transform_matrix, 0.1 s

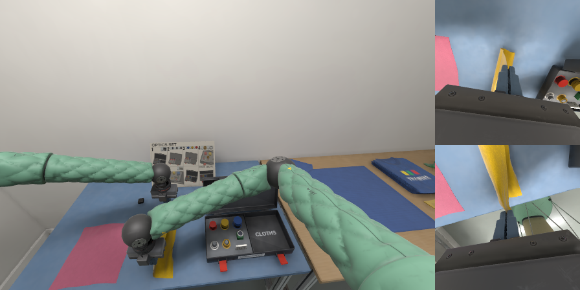R 409 249 149, 0 0 -100, 6 -100 0, 2. L 652 263 148, 0 1 -100, 6 -100 -1, 2. Base. Camera 154 9 837, 83 2 -55, 2 -100 0
right matrix: 0.998 0.058 -0.001 0.409 0.058 -0.998 0.001 0.249 -0.001 -0.001 -1.000 0.149; gripper: 0.002
left matrix: 0.998 0.062 0.001 0.652 0.062 -0.998 0.007 0.263 0.002 -0.007 -1.000 0.148; gripper: 0.002
base: 0.000 0.000 0.000

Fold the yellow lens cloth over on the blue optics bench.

right matrix: 0.999 0.049 -0.002 0.409 0.049 -0.999 -0.005 0.240 -0.003 0.005 -1.000 0.176
left matrix: 0.999 0.050 -0.008 0.654 0.050 -0.999 0.005 0.251 -0.007 -0.005 -1.000 0.177; gripper: 0.005
